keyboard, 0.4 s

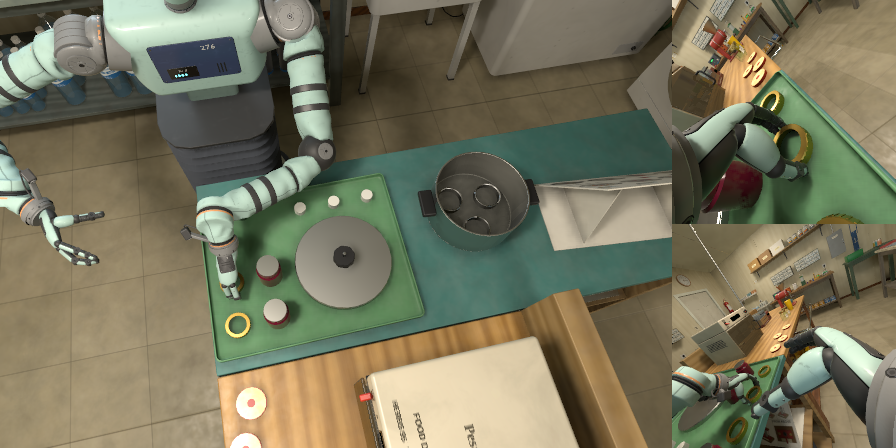R -477 894 345, 96 28 6, 6 0 -100, 81, tips 13 -10 103, 18 89 104, 3 90 105. L -221 1068 297, 0 100 0, -25 0 97, 53, tips 13 -7 105, 18 -72 105, 3 -72 105. Base. Camera 1085, 3 92 39, 100 -3 0

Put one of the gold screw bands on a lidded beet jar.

L> d1 r27 x16 thumb 0 -4 -1 index 1 5 -1 middle 0 3 0
